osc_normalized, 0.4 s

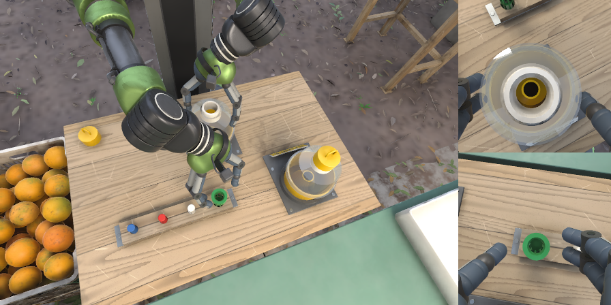R 642 201 102, 36 24 -90, 60 -80 2, 59, tips 0 -39 145, 12 37 146, -12 37 146. L 458 162 125, 42 -6 -91, -15 -99 0, 96, tips 0 54 145, 12 -59 146, -12 -59 146. Camera 806 189 635, -44 4 -90, -5 100 7

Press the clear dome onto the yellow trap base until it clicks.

[-0.004, -0.007, -0.172, 0.000, 0.000, 0.000, 0.29, 0.000, 0.053, 0.000, 0.000, -0.057, 0.000, 0.000, -0.057, 0.000, 0.003, -0.001, -0.041, 0.000, 0.000, 0.000, -0.59, 0.000, 0.330, 0.069, 0.000, -0.292, 0.023, 0.000, -0.285, 0.022]
